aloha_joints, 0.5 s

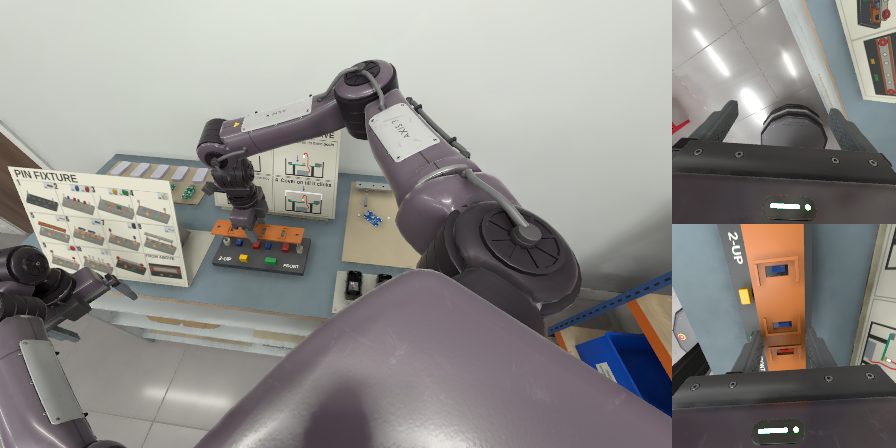R joints 94 38 -113 80 -70 6 99, 548 -243 105, 0 -1 -100, 55 -84 0, 49. L joints 39 -8 1 63 -30 -104 33, 621 128 106, 0 0 -100, 0 -100 0, 110. Torso joints 775. Base. Head -49 52. Camera 106 -59 679, 40 -47 -79, -76 -65 0
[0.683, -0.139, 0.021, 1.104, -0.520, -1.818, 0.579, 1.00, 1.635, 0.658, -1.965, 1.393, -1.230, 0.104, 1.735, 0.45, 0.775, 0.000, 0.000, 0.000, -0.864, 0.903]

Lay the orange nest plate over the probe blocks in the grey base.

[0.683, -0.139, 0.021, 1.104, -0.521, -1.819, 0.579, 1.00, 1.609, 0.651, -1.969, 1.379, -1.208, 0.092, 1.730, 0.36, 0.775, 0.000, 0.000, 0.000, -0.863, 0.903]
